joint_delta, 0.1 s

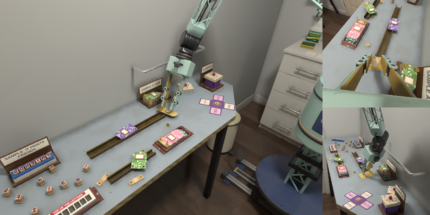R joints 62 53 104 69 34 -138, 573 -640 64, 53 12 -84, 23 -97 1, 38. Torso joints 158. Camera 1249 4 726, -56 -58 -59, -72 69 1

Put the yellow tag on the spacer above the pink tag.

R499501501499490498500
